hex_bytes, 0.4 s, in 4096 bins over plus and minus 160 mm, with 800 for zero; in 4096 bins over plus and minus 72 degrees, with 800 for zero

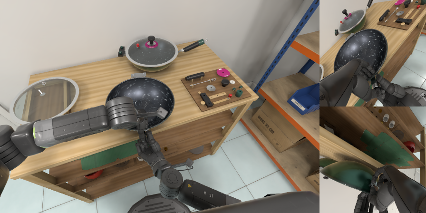R -56 560 315, -35 -41 84, -34 89 29, 4, tips 15 34 105, 21 60 107, 7 45 76, -9 41 68, -21 40 61. L -62 542 297, 10 97 -21, 0 -21 -98, 42, tips 15 -17 124, 21 -76 125, 4 -72 125, -12 -71 122, -27 -71 109. Base. Head -10 52. Camera 632, 0 79 61, 100 0 0

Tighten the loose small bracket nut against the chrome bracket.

800800800800800800FE77F384C80281A7B3802800800800800800800800800800800800800800800800B5D800800800800800800800800800800800800800800800800800800800800
